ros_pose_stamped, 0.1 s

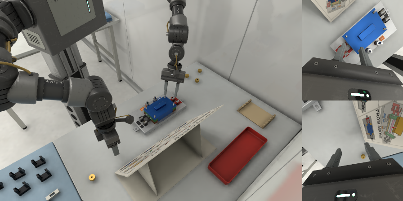R 521 -300 122, 0 0 -100, 87 -49 0, 71. L 574 85 104, 9 -37 -93, -95 -30 3, 42. Base. Camera 873 -543 797, -38 57 -73, 85 53 -2
right_pose: {position: {x: 0.5206, y: -0.2998, z: 0.1224}, orientation: {x: 0.864, y: 0.503, z: 0.000, w: 0.001}}
right_gripper: {position: 0.0707}
left_pose: {position: {x: 0.5741, y: 0.0847, z: 0.1040}, orientation: {x: 0.793, y: -0.577, z: 0.148, w: 0.124}}
left_gripper: {position: 0.0417}
base: {forward: 0.0000, left: 0.0000, turn_left: 0.000}

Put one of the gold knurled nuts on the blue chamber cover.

right_pose: {position: {x: 0.5205, y: -0.3001, z: 0.1223}, orientation: {x: 0.864, y: 0.503, z: 0.000, w: 0.000}}
left_pose: {position: {x: 0.5818, y: 0.1164, z: 0.1041}, orientation: {x: 0.870, y: -0.464, z: 0.144, w: 0.085}}
